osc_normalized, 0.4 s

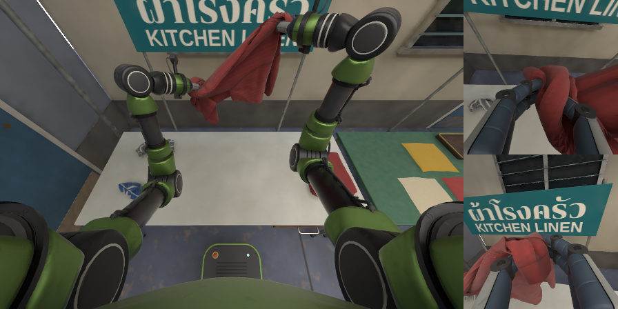R 671 -162 1616, 97 18 -17, 18 -98 0, 0, tips 0 -8 146, 12 6 147, -12 8 148. L 669 166 1422, 82 -7 -57, -8 -100 0, 2, tips 0 15 146, 12 -5 148, -12 -5 147. Base. Head 0 55. Camera 108 0 1768, 57 0 -82, 0 -100 0

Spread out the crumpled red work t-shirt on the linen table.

[-0.004, 0.003, 0.005, 0.000, 0.000, 0.000, 1.00, 0.000, 0.000, 0.000, 0.000, 0.000, 0.000, 0.000, 0.000, 0.000, 0.000, 0.000, 0.000, 0.000, 0.000, 0.000, 1.00, 0.000, 0.000, 0.000, 0.000, 0.000, 0.000, 0.000, 0.000, 0.000, 0.000, 0.000, 0.000, 0.000, 0.000]
